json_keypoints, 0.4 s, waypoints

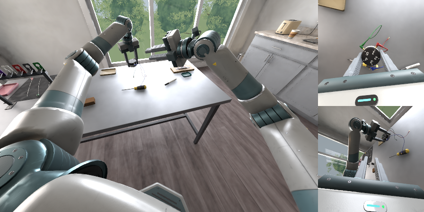R 599 286 1201, 20 93 -30, 28 -35 -89, 24. L 786 543 1031, 21 13 -97, 83 -55 11, 60. Camera 131 35 1396, 63 28 -72, 40 -92 0
{"right": {"points": [575.2, 174.1, 1237.7, 592.9, 293.7, 1221.1, 605.1, 278.2, 1181.4]}, "left": {"points": [760.0, 527.6, 1147.7, 818.5, 521.2, 1035.8, 752.8, 565.3, 1027.2]}}

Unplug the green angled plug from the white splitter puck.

{"right": {"points": [575.1, 174.2, 1237.7, 592.8, 293.8, 1221.1, 605.0, 278.2, 1181.4]}, "left": {"points": [733.2, 584.3, 1039.5, 767.4, 569.4, 920.3, 708.8, 606.7, 919.0]}}
